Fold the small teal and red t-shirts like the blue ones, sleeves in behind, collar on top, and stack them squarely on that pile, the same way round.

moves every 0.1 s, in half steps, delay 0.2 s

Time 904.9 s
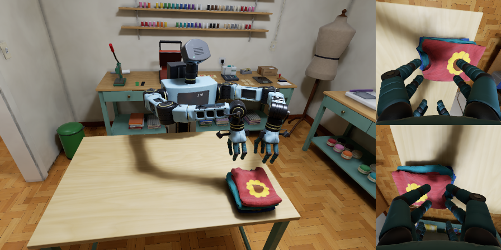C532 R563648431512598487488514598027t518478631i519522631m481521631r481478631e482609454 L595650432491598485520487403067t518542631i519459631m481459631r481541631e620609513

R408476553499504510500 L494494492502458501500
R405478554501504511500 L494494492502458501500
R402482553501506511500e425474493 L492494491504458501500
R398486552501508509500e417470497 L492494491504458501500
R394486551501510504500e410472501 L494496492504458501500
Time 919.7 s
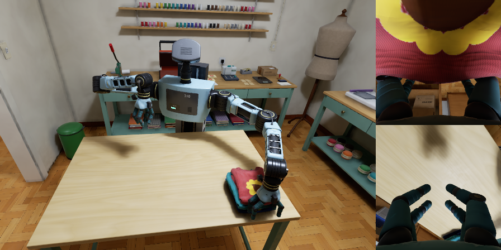C532 R449640483493599488563514577027t518478631i519522631m481521631r481478631e386606522 L588684383501599488599500513094t518555631i519445631m481445631r481555631e602623465

hold
hold
hold
hold
hold
hold
hold
Li500500501
hold
hold
hold
hold
hold
Li500500499
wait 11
Li500499500
hold
hold
hold
hold
hold
hold
Li500501500
hold
hold
L501498498
L500498492i500500501
L502496482
L502492473
L502488473i500500499
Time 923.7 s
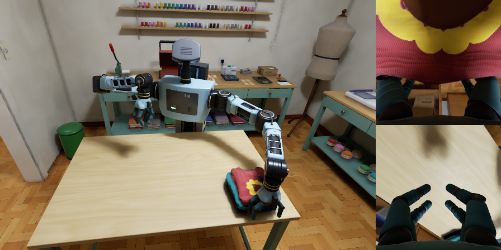C532 R449640483493599488563514577027t518478631i519522631m481521631r481478631e386606522 L588684382501599488599500513094t518555631i519444631m481445631r481555631e602623465

L501482477i500500499
L500468485
L500452492
L501438498
L500430500
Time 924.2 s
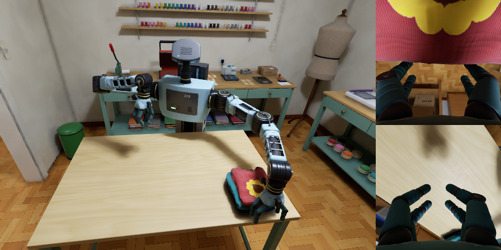C532 R449640483493599488563514577027t518478631i519522631m481521631r481478631e386606522 L589681377501599488599500513094t518555631i519444631m481445631r481555631e596622460

L499430504
L498434508
L496438511
L498444514
L498456514
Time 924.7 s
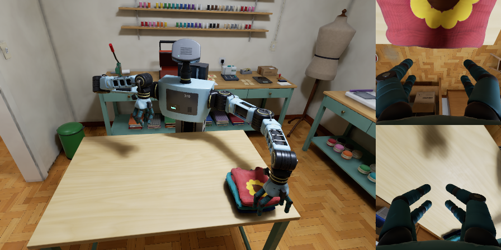C532 R449640483493599488563514577027t518478631i519522631m481521631r481478631e386606522 L589667377501599487599500513094t518555631i519444631m481445631r481555631e595618460

L499470510
L498484508
hold
hold
hold
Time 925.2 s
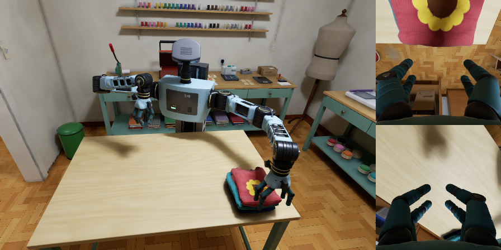C532 R449640483493599488563514577027t518478631i519522631m481521631r481478631e386606522 L589660379502599487599500513094t518555631i519444631m481445631r481555631e597616461

L499500502
L500504500
L499512497
L499520497
L499528496
L500536494e488504490
L500542494e490506493
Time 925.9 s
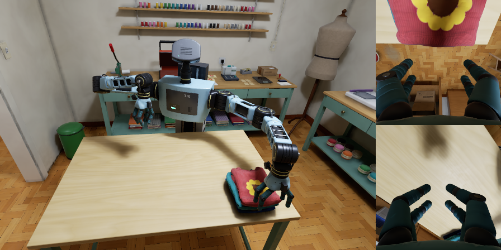C532 R449640483493599488563514577027t518478631i519522631m481521631r481478631e386606522 L589662378501599488599500513094t518555631i519444631m481445631r481555631e596616461

L499548496e492512493
L498554499
L497558501
L497558503
L498556506
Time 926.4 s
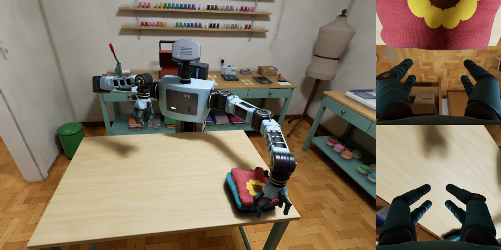C532 R449640483493599488563514577027t518478631i519522631m481521631r481478631e386606522 L589673376502599488599500513094t518555631i519444631m481445631r481555631e595618460

L498546508
L497532510
L497520516
L496510520500500500500
L497506522
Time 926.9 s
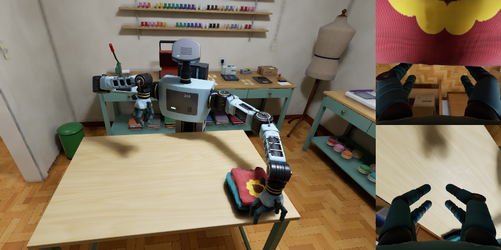C532 R449640483493599488563514577027t518478631i519522631m481521631r481478631e386606522 L588683377502599488599500513094t518555631i519444631m481445631r481555631e596623460

L497502522
L498500520
L496498520
L496496520
L496496520
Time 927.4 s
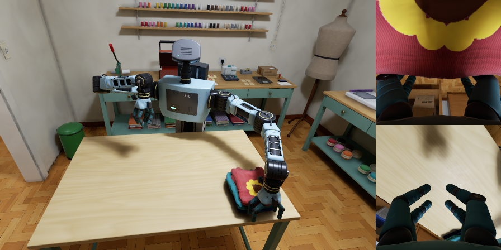C532 R449640483493599488563514577027t518478631i519522631m481521631r481478631e386606522 L588684381502599488599500513094t518555631i519444631m481445631r481555631e600623463

L498498518
L497498518
L497498516
L498498514
L498498512t501501500i500500501
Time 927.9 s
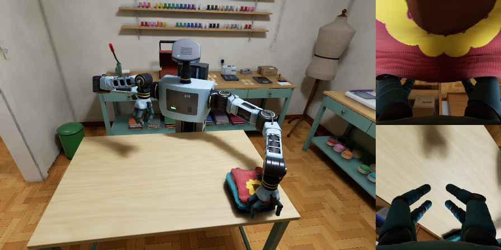C532 R449640483493599488563514577027t518478631i519522631m481521631r481478631e386606522 L588684384502599488599500513094t518555631i519444631m481445631r481555631e603623466

L499498510
hold
L498498508
L498498506
hold
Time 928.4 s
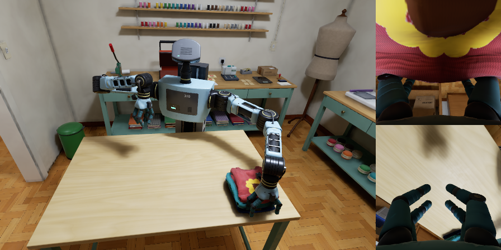C532 R449640483493599488563514577027t518478631i519522631m481521631r481478631e386606522 L587684386502599488599500513095t519556631i519444632m481445631r481555631e604623467

hold
Li500500499
hold
hold
hold
Lt499500500
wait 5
L500498500t501500500i500500501
L499498496
L501498490
L502496482
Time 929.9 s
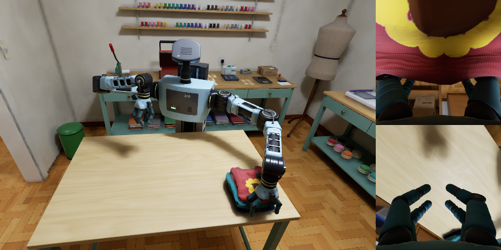C532 R449640483493599488563514577027t518478631i519522631m481521631r481478631e386606522 L587684386501599488599500513095t518556631i519444631m481445631r481555631e605623467

L503494478
L502492473
L501488475
L501484477
L501472484
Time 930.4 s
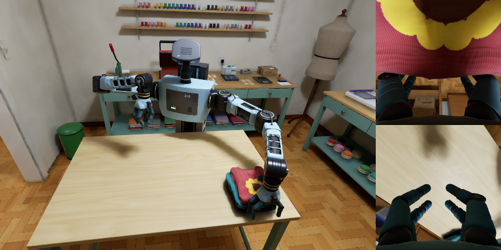C532 R449640483493599488563514577027t518478631i519522631m481521631r481478631e386606522 L588684382501599488599500513095t519556631i519444632m481445631r481555631e601623464

L501462490
L501450496
L500440500
L499434502
L499432504
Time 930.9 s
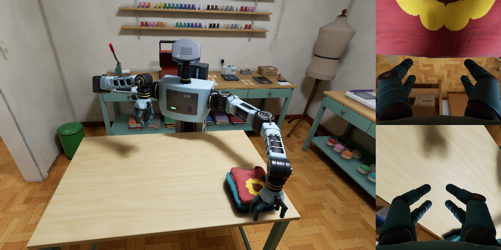C532 R449640483493599488563514577027t518478631i519522631m481521631r481478631e386606522 L588678378501599488599500513095t519556631i519444632m481445631r481555631e597622461

L498434508e497472501
L496436511
L497442516
L497450516
L498464514
